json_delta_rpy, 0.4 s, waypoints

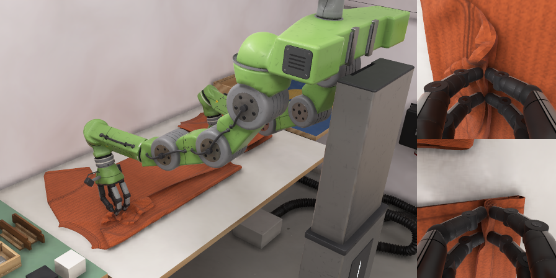R 504 -284 829, -34 -1 -94, -94 -1 34, 0, tips 19 -6 146, 18 10 147, -18 7 147, -18 -9 146. L 545 223 832, -34 0 -94, 94 1 -34, 0, tips 18 4 147, 18 -11 147, -18 -9 147, -18 6 147. Base. Camera -499 1148 1776, 54 -72 -44, -78 -63 6

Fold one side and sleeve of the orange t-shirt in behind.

{"right": {"position": {"x": 8.4, "y": 0.3, "z": -2.3}, "rotation": {"roll": 0.0, "pitch": 0.1, "yaw": -0.5}, "thumb": {"thumb_x": -0.1, "thumb_y": 31.5, "thumb_z": -21.7}, "index": {"index_x": 0.0, "index_y": -45.6, "index_z": -34.2}, "middle": {"middle_x": 0.0, "middle_y": -45.1, "middle_z": -36.0}, "ring": {"ring_x": 0.0, "ring_y": 43.5, "ring_z": -33.4}}, "left": {"position": {"x": 0.3, "y": 0.9, "z": -1.7}, "thumb": {"thumb_x": 0.0, "thumb_y": -33.7, "thumb_z": -24.4}, "index": {"index_x": 0.0, "index_y": 45.3, "index_z": -34.5}, "middle": {"middle_x": 0.0, "middle_y": 44.9, "middle_z": -34.7}, "ring": {"ring_x": 0.0, "ring_y": -44.3, "ring_z": -36.3}}}
